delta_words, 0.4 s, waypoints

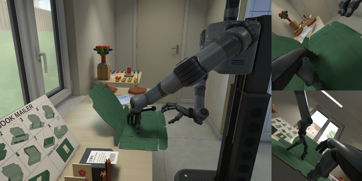R 201 484 1056, -85 52 2, -52 -85 3, 74, tips 17 1 124, 28 92 125, 6 93 125, -17 93 121. L 7 524 991, -2 100 0, 21 0 -98, 96, tips 17 11 123, 29 -104 124, 6 -106 124, -18 -105 121. Base. Camera 1242, 0 29 96, 100 -1 0

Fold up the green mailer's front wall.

R left 25 down 37 tipright 1 close 1t500500500i500500500m500500500r500499500 L right 2 down 17 near 8 tipnear 4 tipright 2 close 11t500500500i500500500m500512503r500500500 B500500500
